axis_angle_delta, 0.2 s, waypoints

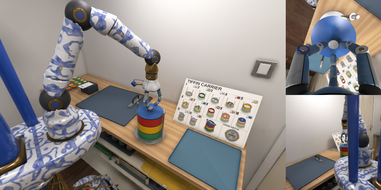R 468 -132 219, -1 0 -100, 95 30 -1, 37, tips 0 -26 147, 23 13 147, -23 13 147. Base. Camera 23 -621 648, 54 68 -50, 78 -63 0

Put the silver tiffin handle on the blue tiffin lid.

position: 0.0 0.0 0.6; rotation: 0.21 0.96 -0.18 0.1; gripper: 3.7; thumb: 0.0 0.1 0.0; index: 0.0 0.0 0.0; middle: 0.1 0.0 0.0
